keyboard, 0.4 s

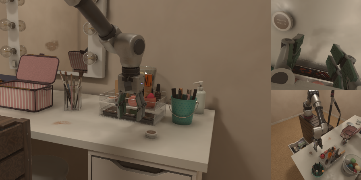R -3 282 923, 5 99 11, -91 0 40, 62. Camera 346, 1 21 98, 100 -5 0

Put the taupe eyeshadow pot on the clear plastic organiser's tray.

> d57 r9 s55 k3 j2
